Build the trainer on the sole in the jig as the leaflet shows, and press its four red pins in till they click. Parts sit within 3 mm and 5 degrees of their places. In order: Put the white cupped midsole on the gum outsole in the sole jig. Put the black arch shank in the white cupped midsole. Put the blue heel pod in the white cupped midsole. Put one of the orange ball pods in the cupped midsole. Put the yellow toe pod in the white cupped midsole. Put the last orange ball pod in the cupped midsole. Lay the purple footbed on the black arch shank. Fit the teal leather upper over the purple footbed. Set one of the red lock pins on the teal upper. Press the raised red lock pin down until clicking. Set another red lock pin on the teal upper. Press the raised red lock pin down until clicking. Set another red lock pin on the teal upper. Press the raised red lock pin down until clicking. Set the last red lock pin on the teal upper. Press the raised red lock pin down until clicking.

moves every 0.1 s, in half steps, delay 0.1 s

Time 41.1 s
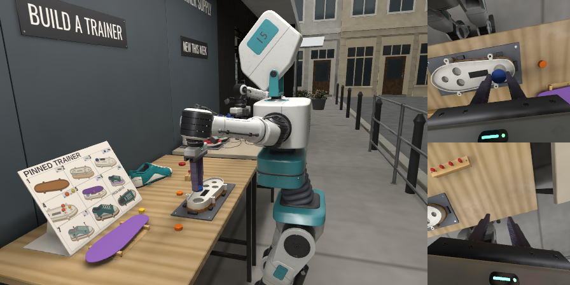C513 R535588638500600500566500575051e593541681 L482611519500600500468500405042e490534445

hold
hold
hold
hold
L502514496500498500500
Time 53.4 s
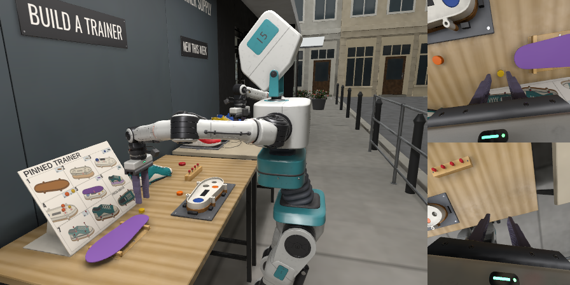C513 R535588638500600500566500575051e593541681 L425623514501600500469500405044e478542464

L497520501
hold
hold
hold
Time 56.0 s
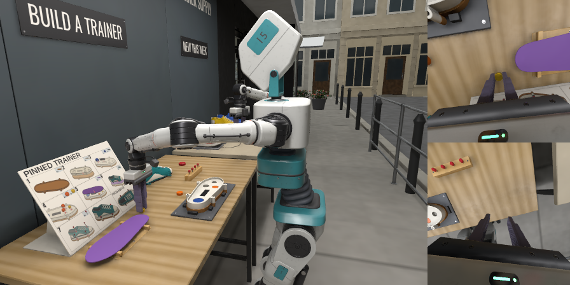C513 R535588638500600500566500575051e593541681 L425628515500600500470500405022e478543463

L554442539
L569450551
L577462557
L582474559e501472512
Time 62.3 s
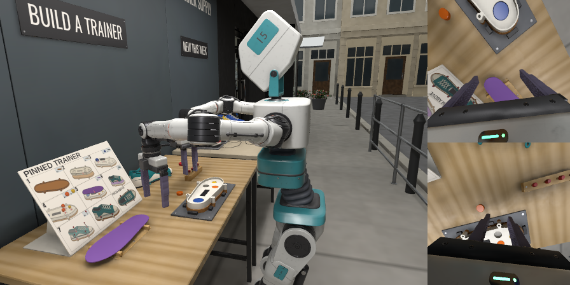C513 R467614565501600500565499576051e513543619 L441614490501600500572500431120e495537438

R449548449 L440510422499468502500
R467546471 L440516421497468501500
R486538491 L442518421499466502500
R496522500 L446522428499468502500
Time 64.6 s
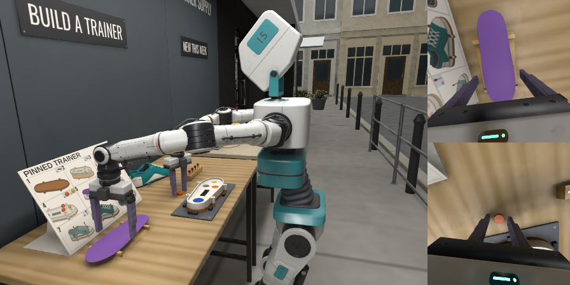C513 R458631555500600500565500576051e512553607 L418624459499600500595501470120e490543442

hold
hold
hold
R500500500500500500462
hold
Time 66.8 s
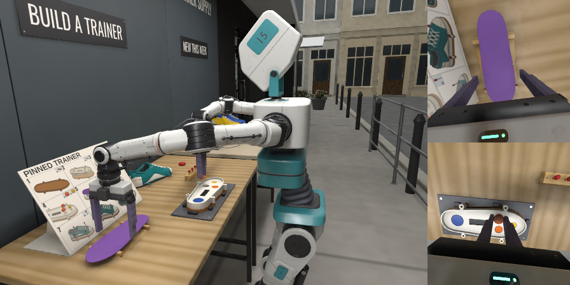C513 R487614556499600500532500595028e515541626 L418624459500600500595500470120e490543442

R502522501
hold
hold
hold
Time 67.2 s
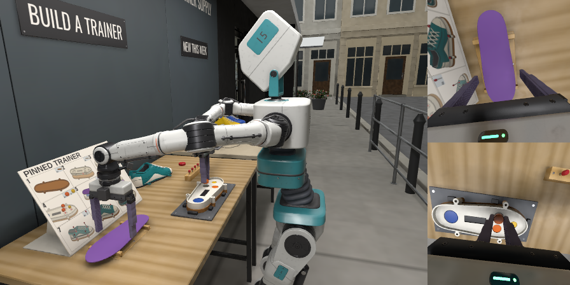C513 R488618556500600500531500595028e515543626 L418624459499600500595501470120e490543442

R501512498500498500500
R504524497
R504526497
R500522500
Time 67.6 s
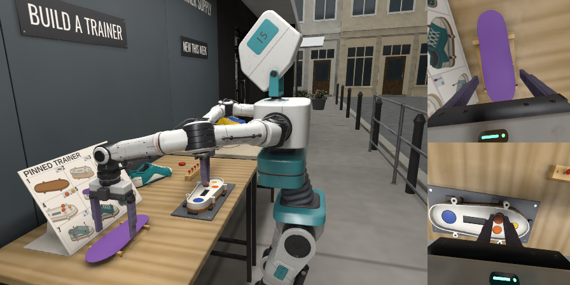C513 R489622556500600500531500595028e515545626 L418624459499600500595501470120e490543442

R500514500
hold
hold
hold
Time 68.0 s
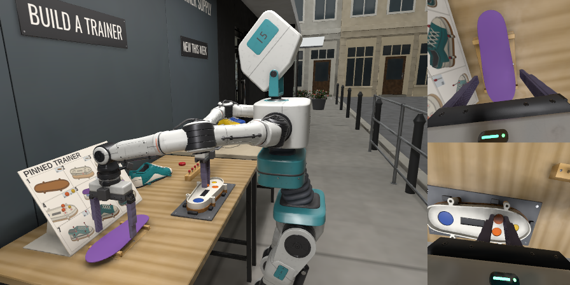C513 R489624556500600500531500595028e515546626 L418624459499600500595501470120e490543442

R500498500498500499510
R500498500498500499507
hold
hold
hold
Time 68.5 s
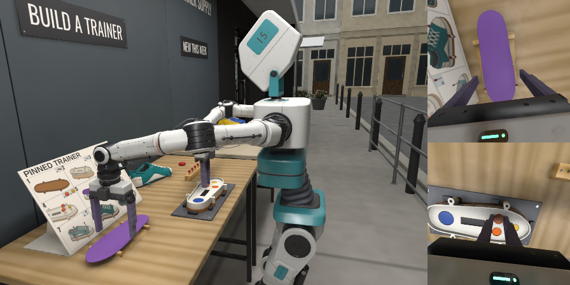C513 R489624556500600500531500595035e515546626 L418624459499600500595501470120e490543442

hold
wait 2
R501480503 L500512500
R506460512500502500500 L499522502499500497500
R517454539502506501500 L499524502
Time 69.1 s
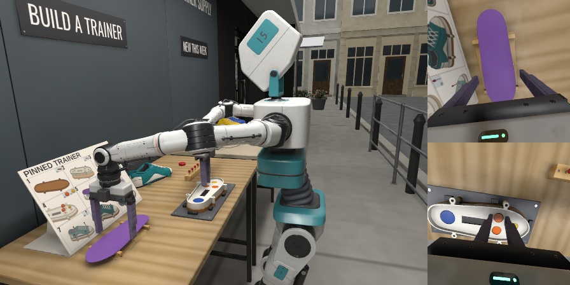C513 R489619557500600500531500595035e515543627 L418627459500600500595500470120e489544443

R527456568500510500496 L501520503500500500496
R533460584500512500500e541468582 L502510501
R536464588501512498500 L500502500
R537468589501512498500
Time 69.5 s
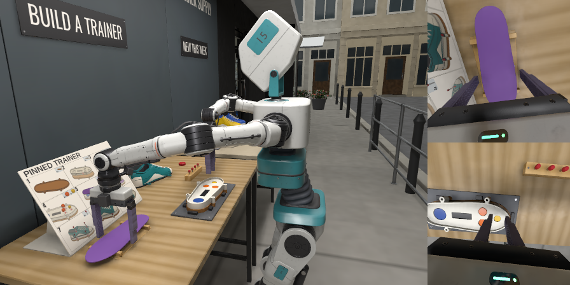C513 R496610574499600499539501592031e524537644 L418629459500600500595500470120e489545443

R538470591501514498500
R538470591501514498500 L500500500500500500496
R538470591501512498500
R536472591501512498500 L500500500500500500496
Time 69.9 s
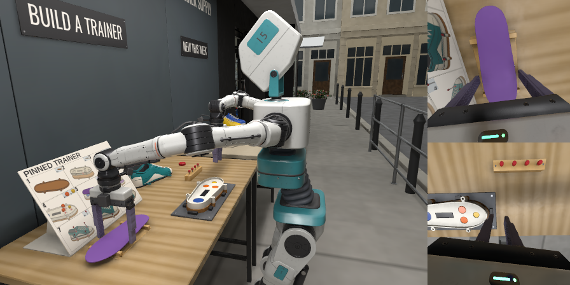C513 R505603594499600499548501588031e539535662 L418630459500600500595500470112e489545443

R536474591503514499500e582492559
R538472591503514499500e588494553 L500500500500500500496
R538472591501512498500e590502548 L500500500
R536474591501512498500e593508542 L500500500500500500496
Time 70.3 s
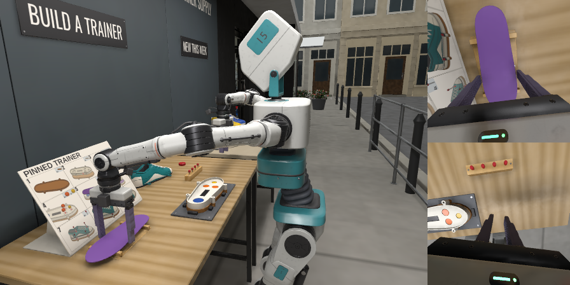C513 R513597615499600499557501582031e560535674 L418630459501600500595500470104e489545443

R537476593501514498500e593512533
R537474593501514498500e590514525 L500500500498500499496
R536474591503514499500
R536478592503514499500 L500500500500500500496
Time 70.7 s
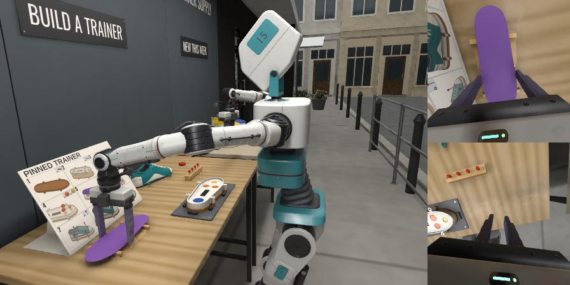C513 R521591635499600499565501576031e581538681 L418629459501600499595499470098e489545443

R537480593501514498500
R537482589501512498500 L500500500500500500496
R532488582503512499500
R523498562503510499500
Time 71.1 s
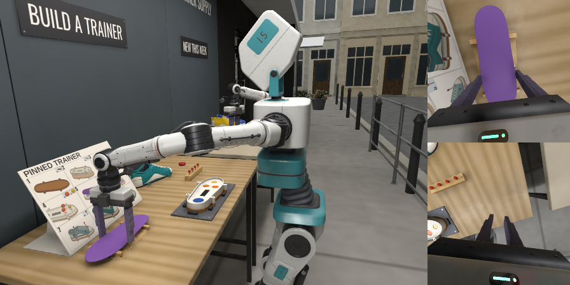C513 R529588655500600499573501569031e596543681 L418629459501600500595499470098e489545443

R517506539
R507506519
R502502505500502500500
hold
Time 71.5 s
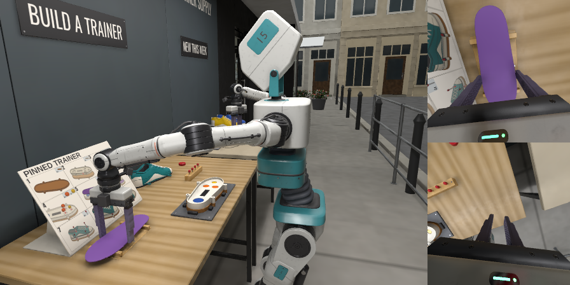C513 R532589660500600499574500567031e600545681 L418630459501600500595499470098e489545443

hold
L503476504500504500500
L506454510500510500500
R500500500 L523444526500526500500
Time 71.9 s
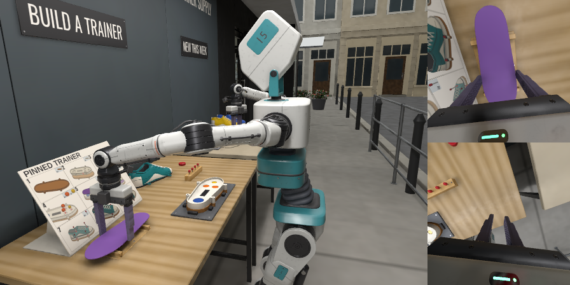C513 R532588660500600499575500567031e600545681 L418626460501600500595499468098e489544443

L537444544502544501500e521472479
L545454555503554499500
L548468558501556498500
L546478557501556498500
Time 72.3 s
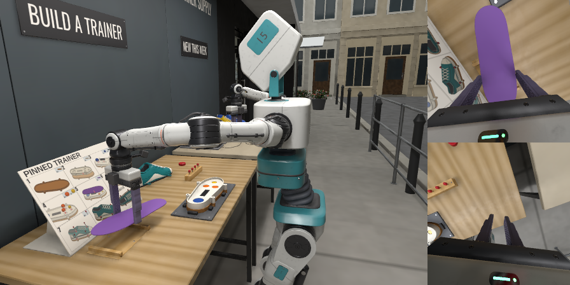C513 R532588660500600500575500567031e600545681 L428614472500600500574500433098e494538438

L547484556503556499500
L547488556503556499500
L546490557503556499500
L547492560503556499500
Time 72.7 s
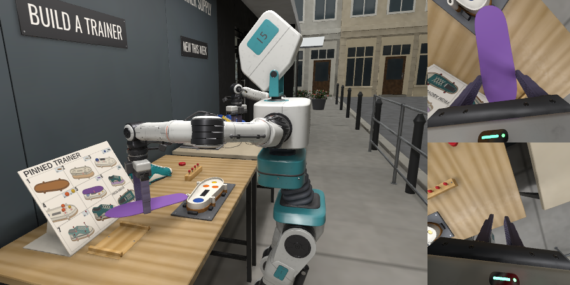C513 R532588660500600500575500567031e600545681 L438611484500600501538501408098e496538436

L548494558503556499500
L546494557502556501500e494492508
L547496556502556501500e493488510
L546496557502556501500
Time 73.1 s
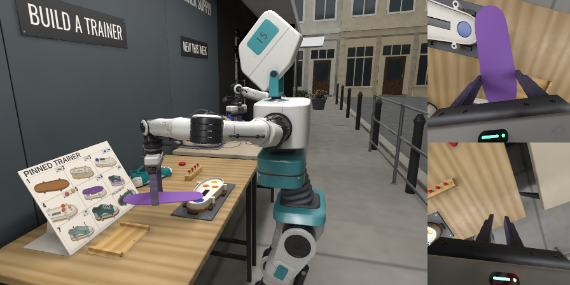C513 R532588660500600500575500567031e600545681 L449610497500600502495502400098e495536437

L546498557503556499500
L546500557503556499500
L546500557502556501500
L548500558502556501500
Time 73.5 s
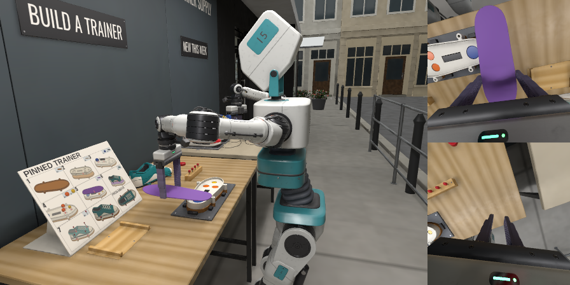C513 R532589660500600500575500567031e600545681 L459610510500600503453502412098e492535441

L548500558502556501500e482486529
L546498557502556501500
L547498556502556501500
L546502557502556501500
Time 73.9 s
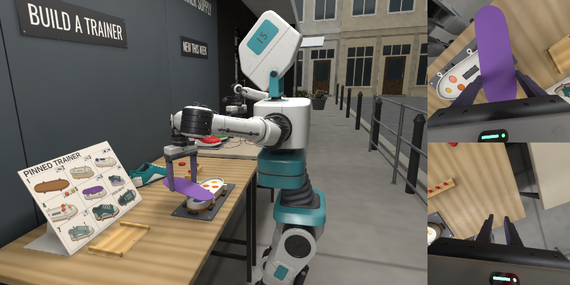C513 R532588660500600500575500567031e600545681 L470610523500600503419502441098e487532448

L546504557502556501500
L546502557502556501500
L546502557502556501500e477492549
L546504557504556502500e479490552
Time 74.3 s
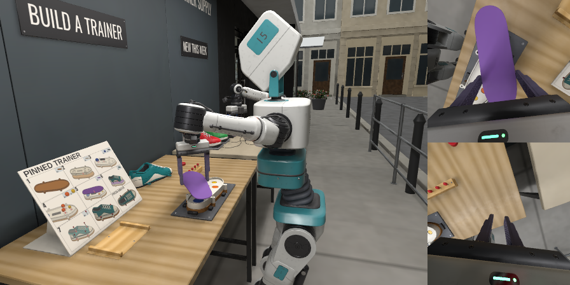C513 R532588660500600500575500567031e600545681 L480610536501600504402501481098e482531459

L546506557504556502500
L545510555501554503500
L543514549501550503500
L528522534502532501500
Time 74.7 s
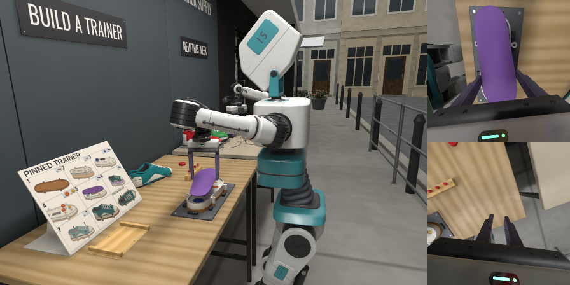C513 R532589660500600500575500567031e600545681 L490613548500600504403499523098e478530472

L512528517503514499500
L503520504503506499500
L500506500500502500500
hold
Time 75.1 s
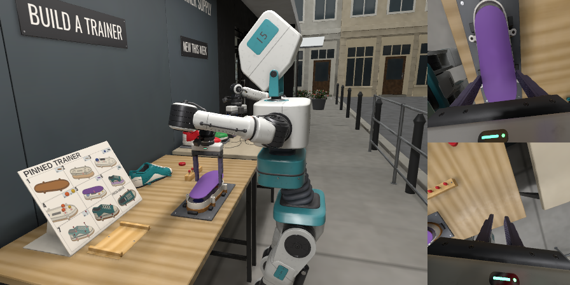C513 R532588660500600500575500567031e600545681 L492617550501600505405499530098e476533475

hold
L500514500
L498526499
L496522494
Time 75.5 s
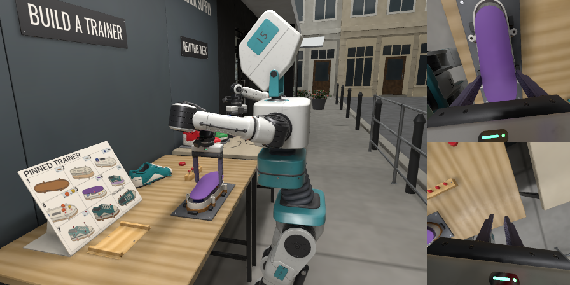C513 R532588660500600500575500567031e600545681 L492619550501600505405499530098e476534475

L497512488
L495504482
L493500481
hold
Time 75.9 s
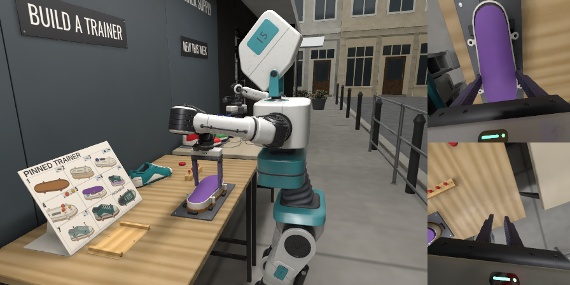C513 R532588660500600500575500567031e600545681 L491621547501600505405499530098e476535473

hold
hold
hold
L499500497500500500510
hold
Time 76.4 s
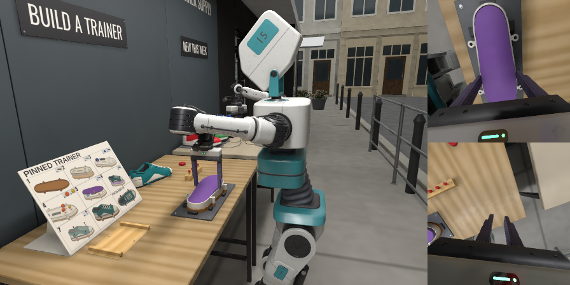C513 R532589660500600499575500567031e600545681 L491621547501600506405499530098e477535471

hold
hold
hold
hold
hold
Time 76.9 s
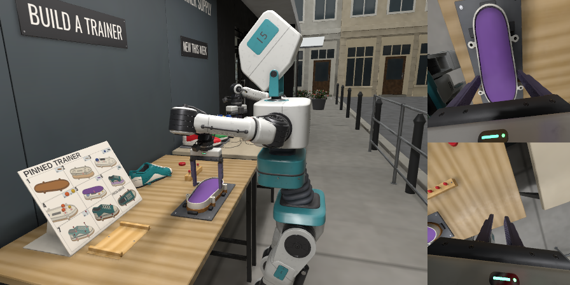C513 R532588660500600500575500567031e600545681 L491621546501600506405499530108e477535471

hold
L489484495500498500500e505484494
L475466488500496500520e510478483
L451458477497492501500
L431458465497490501500
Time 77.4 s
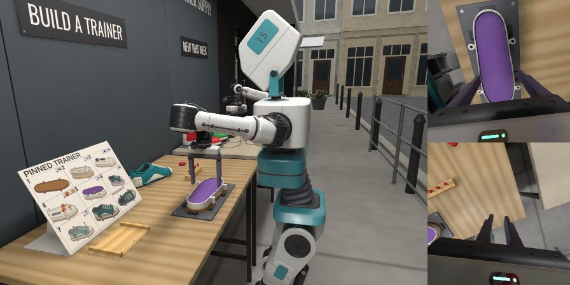C513 R532588660500600500575500567031e600545681 L487616544501600505404499528108e479532467

L418462458498490499500
L412466456496488498500
L410468457496488500500
L410470457496488503500
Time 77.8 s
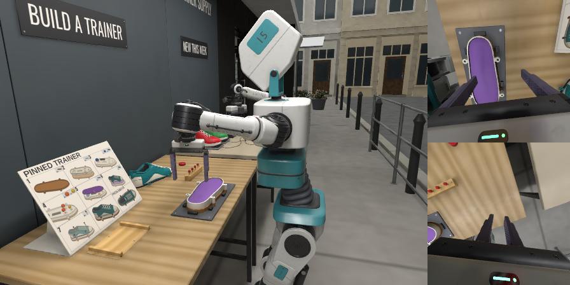C513 R532588660500600500575500567031e600545681 L468608535501600503402500519128e482532459

L411474455496486503500
L411476455497486501500
L412482458497488501500
L419488461497490501500e497494512
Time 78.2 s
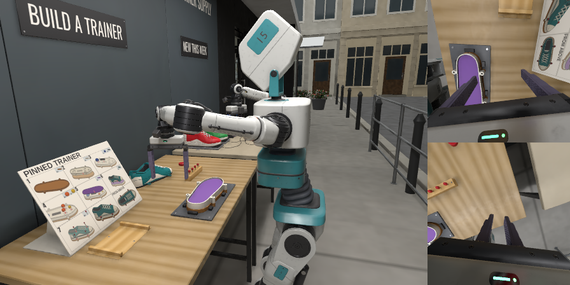C513 R532588660500600500575500567031e600545681 L448602525501600502400501509128e482532458

L440500472496492503500
L464510483496494503500
L484510492
hold
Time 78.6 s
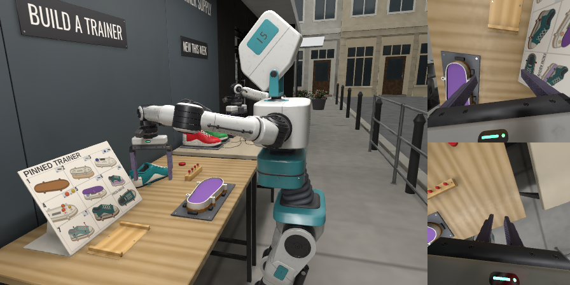C513 R532588660500600500575500567031e600545681 L436602519501600500400501504128e481532460

hold
hold
B500500499
B501500492
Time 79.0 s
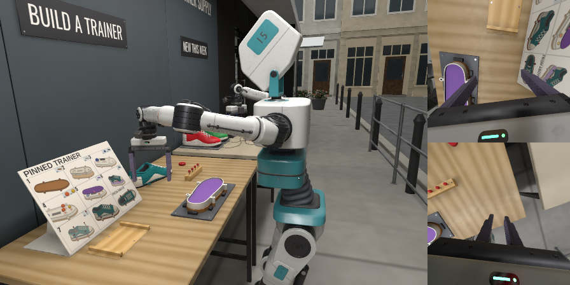C513 R532588660500600500575500567031e600545681 L436602520500600499400500504128e481532460

B501500480
B502500465
L500500504 B503500453
R502500501 B504500443
